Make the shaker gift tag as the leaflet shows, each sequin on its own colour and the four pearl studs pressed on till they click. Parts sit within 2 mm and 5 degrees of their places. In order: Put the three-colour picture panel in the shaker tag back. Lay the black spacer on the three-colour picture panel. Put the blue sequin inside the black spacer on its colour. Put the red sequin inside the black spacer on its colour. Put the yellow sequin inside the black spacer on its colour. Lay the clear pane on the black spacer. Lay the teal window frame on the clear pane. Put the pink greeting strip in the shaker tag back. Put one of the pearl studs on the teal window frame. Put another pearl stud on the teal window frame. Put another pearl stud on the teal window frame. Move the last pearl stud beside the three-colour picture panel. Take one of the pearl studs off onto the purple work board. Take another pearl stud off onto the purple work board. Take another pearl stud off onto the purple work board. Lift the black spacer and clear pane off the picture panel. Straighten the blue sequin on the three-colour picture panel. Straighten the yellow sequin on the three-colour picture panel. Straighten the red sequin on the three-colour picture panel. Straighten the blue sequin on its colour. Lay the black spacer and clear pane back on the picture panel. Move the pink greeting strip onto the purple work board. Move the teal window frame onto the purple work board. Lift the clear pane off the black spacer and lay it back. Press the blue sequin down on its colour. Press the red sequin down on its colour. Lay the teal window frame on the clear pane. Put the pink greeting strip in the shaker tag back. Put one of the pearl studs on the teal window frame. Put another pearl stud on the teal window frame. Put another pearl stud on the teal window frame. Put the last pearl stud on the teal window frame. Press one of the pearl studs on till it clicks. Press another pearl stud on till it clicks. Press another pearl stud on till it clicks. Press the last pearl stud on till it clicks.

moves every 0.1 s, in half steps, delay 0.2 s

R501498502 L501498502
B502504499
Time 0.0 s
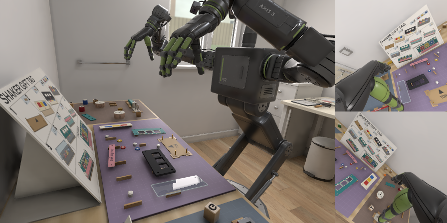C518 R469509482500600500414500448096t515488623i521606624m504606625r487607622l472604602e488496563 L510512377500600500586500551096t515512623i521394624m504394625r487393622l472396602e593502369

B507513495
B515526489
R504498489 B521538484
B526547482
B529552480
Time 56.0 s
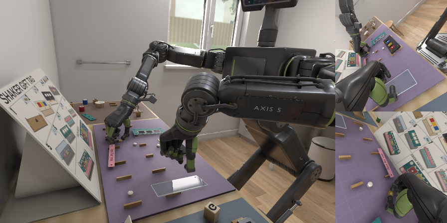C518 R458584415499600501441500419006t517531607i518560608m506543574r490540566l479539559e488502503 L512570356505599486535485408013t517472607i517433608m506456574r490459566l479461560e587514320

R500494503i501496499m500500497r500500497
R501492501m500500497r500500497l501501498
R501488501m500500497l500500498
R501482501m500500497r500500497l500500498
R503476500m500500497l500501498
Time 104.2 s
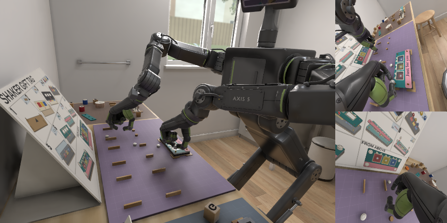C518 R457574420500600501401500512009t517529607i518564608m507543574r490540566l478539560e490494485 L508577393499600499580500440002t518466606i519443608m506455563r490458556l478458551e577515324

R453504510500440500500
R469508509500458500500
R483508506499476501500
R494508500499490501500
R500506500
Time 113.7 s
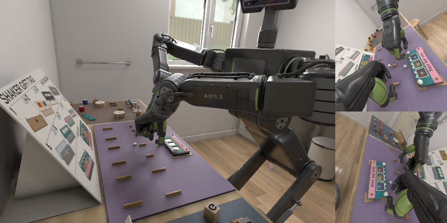C518 R495576421499600501488500401009t518530606i517565608m506544574r490540566l478539559e491492512 L491571389500600499562499421009t518470606i518436608m507457574r490460566l479461560e567514329

R398478509500526500500e500508511 L513520561
R404476509500526500500e497522514 L516528583
R427482509500520500500 L515524573
R456490505500512500500 L510516547
R482492502500506503500 L506510520
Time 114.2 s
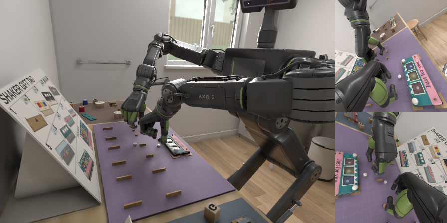C518 R471570422500600501468501405009t518530606i517565608m506544574r490540566l478539559e492492514 L493576403500600499562499421009t518470606i518436608m507457574r490460566l479461560e562514332

L504508504
L504504499
R501498499500500500500 L503502500
hold
hold
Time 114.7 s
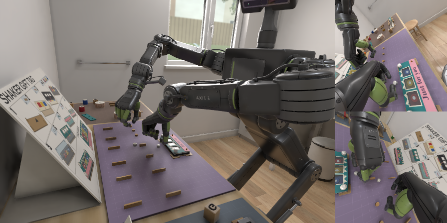C518 R467569423499600501464500407009t518530606i517565608m506544574r490540566l478539559e492493515 L494578406500600499562499421009t518470606i518436608m507457574r490460566l479461560e560515335

hold
L503504500497502500500
L504512499496502501500e497498503
L503518500e497502503
L503518500499500501500e499506501
L503516500e499510501
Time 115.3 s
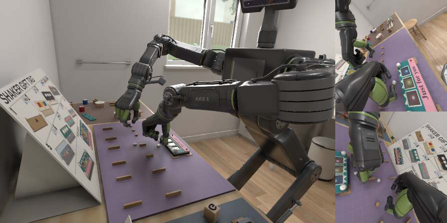C518 R467569423499600501464500407009t518530606i517565608m506544574r490540566l478539559e492493514 L494580406500600498561498421009t518470606i518436608m507457574r490460566l479461560e559515335

L501506501e500506500
Le500504500
hold
L501498499
R503498500 Lt500495500i501505500
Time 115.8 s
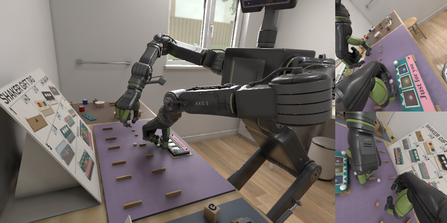C518 R467570423499600501464500407009t518530606i517565608m506544574r490540566l478539559e492493514 L494584407499600497561498421009t518470606i518436608m507457574r490460566l479461560e559517335

hold
Li500505500
Li500505500
Lt500502500i500501500
Lt500501499i501502498m500500499r500500499l500500499
Lt500498498i501503498m500500497r500500497l500500498
